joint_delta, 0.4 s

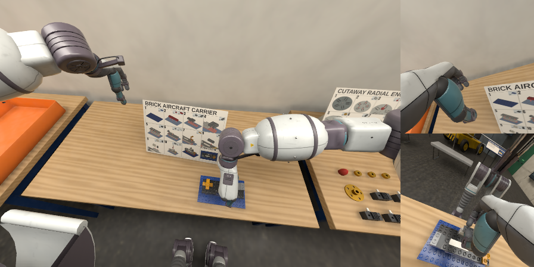R joints 88 39 -108 127 -85 77 93, 308 -90 106, 6 -9 -99, -99 10 -7, 2, tips 24 41 134, 27 71 136, 9 56 78. L joints 121 79 -108 129 55 -75 76, 588 387 350, 0 0 -100, -93 -36 0, 69, tips 21 -13 153, 30 -103 155, 6 -102 154. Torso joints 529. Base. Camera 149 10 735, 58 7 -81, 12 -99 0

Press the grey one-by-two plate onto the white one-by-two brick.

R497498499497500500496498t501508497i501492496m500500501 L500500500500500500500499t500500500m500500500 B500500500
